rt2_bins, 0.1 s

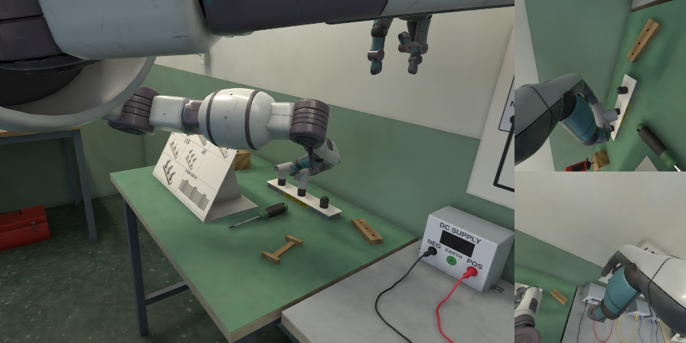R 651 -372 454, 0 0 -100, 82 -58 0, 52, tips 21 9 153, 22 107 155, 9 54 93. L 733 -165 148, 35 63 -69, -83 55 8, 32, tips 22 -21 153, 22 -93 154, 9 -56 79. Base. Camera -121 -499 496, 81 46 -37, 51 -86 4

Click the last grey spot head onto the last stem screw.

0 128 128 128 128 128 128 143 128 128 128 128 128 128 128 128 128 139 118 126 136 120 136 219 128 128 128 128 128 128 128 128 128 128 128 128
